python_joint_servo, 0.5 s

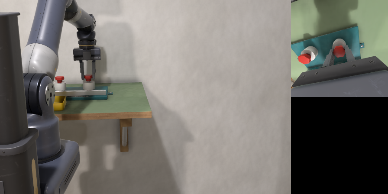R joints 4 47 58 0 74 166, 623 -39 70, 0 -1 -100, 18 -98 1, 34. Torso joints 451. Camera -867 -366 406, 96 5 -27, 6 -100 0
arm.servo_j([0.067, 0.829, 1.018, -0.005, 1.293, 2.894])
arm.gripper.move(0.034)
torso.move(0.451)

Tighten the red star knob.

arm.servo_j([0.067, 0.833, 1.016, -0.005, 1.290, 2.053])
arm.gripper.move(0.049)
